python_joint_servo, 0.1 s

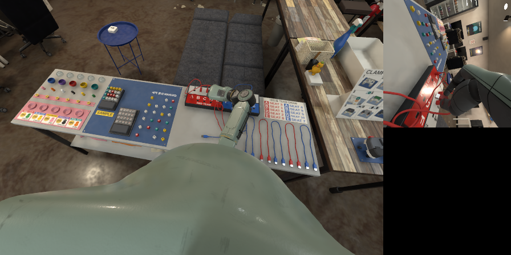R joints 15 24 76 57 -79 -117, 724 25 114, 62 18 -77, -3 98 20, 1, tips 21 42 148, 22 71 150, 8 54 76, -14 52 67. Torso joints 630. Base. Camera 92 14 861, 45 11 -88, 23 -97 0
arm.servo_j([0.258, 0.412, 1.329, 0.999, -1.387, -2.036])
arm.gripper.move(0.001)
arm.move_thumb(0.021, 0.042, 0.148)
arm.move_index(0.022, 0.071, 0.150)
arm.move_middle(0.008, 0.054, 0.076)
arm.move_ring(-0.014, 0.052, 0.067)
torso.move(0.630)
base.move(0.000, 0.000, 0.000)

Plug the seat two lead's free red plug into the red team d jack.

arm.servo_j([0.258, 0.411, 1.330, 0.999, -1.387, -2.035])
arm.gripper.move(0.000)
arm.move_thumb(0.022, 0.050, 0.146)
arm.move_index(0.022, 0.063, 0.148)
